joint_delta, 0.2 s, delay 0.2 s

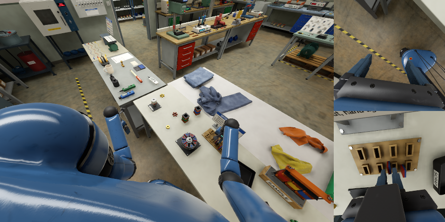R joints -4 23 73 0 -97 29, 576 -183 66, 0 0 -100, -43 -90 0, 18. L joints 47 5 111 1 -112 129, 342 495 131, 5 4 -100, -7 -100 -4, 94. Torso joints 792. Base. Camera 100 31 862, 57 25 -78, 40 -92 0

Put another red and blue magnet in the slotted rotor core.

R500500478500523500500 B500500500
